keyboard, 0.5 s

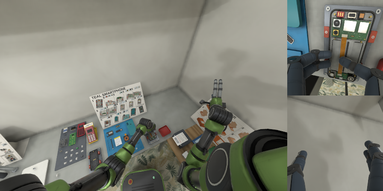R 470 433 456, 34 -20 92, -33 -94 -8, 126, tips 0 -75 146, 12 74 147, -12 74 147. L 45 918 360, -14 99 -6, 90 15 41, 15, tips 0 16 129, 12 -15 131, -12 -15 131. Base. Camera 1707, 0 73 68, 100 0 0

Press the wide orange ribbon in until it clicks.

L> d1 f7 thumb 0 -1 1
